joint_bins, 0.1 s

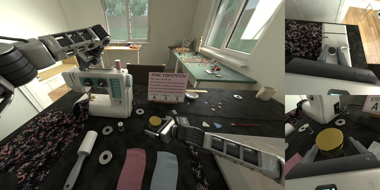R joints 46 44 -76 111 -152 25 31, 465 -19 47, 54 70 -47, 79 -61 0, 100. L joints 105 28 -96 57 55 -108 -84, 600 372 310, 15 70 -70, 98 -20 0, 27. Torso joints 336. Base. Head 6 34. Camera 128 9 477, 82 8 -57, 10 -99 0

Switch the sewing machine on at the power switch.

127 138 131 138 131 129 127 232 128 128 128 128 128 128 128 39 128 128 128 128 128 128
